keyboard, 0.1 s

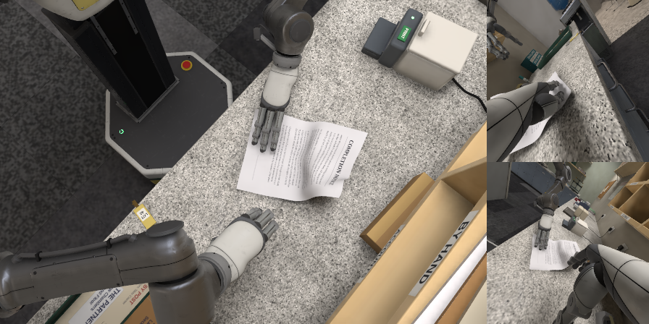R -14 764 31, 2 100 1, 72 -2 69, 104, tips 9 -10 133, 25 113 134, 7 112 135, -11 113 131. L 78 971 359, 16 98 -15, 38 9 92, 41, tips 30 -104 100, 29 -157 102, 5 -165 110, -19 -157 105. Camera 953, -1 97 23, 100 1 0

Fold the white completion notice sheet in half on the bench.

L> a6 w1 q1 z6
